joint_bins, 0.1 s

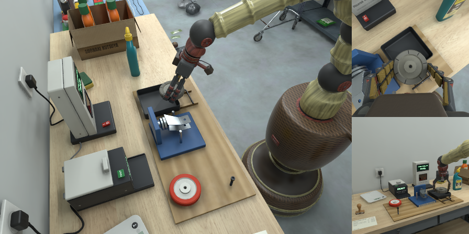R joints 10 6 26 80 -13 48 31, 688 -163 94, 32 -22 -92, -56 -83 1, 99. Torso joints 48. Camera 890 508 754, -19 -61 -77, -94 33 -3

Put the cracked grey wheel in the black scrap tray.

127 137 127 119 123 131 141 172 128
